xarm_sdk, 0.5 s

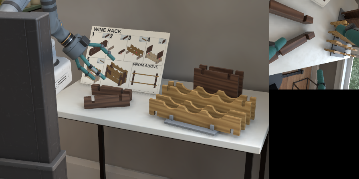R 487 -98 157, 25 -65 -72, 65 -44 62, 128. Base. Camera -1254 -669 786, 90 23 -36, 24 -97 -1
arm.set_servo_cartesian([487.2, -98.4, 157.3, 139.1, 18.3, 40.5])
arm.set_gripper_position(850)
base.move(0.0, 0.0, 0.0)

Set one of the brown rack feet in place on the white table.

arm.set_servo_cartesian([486.4, -91.4, 156.1, 139.5, 20.7, 43.2])
base.move(0.1, 0.2, 0.0)
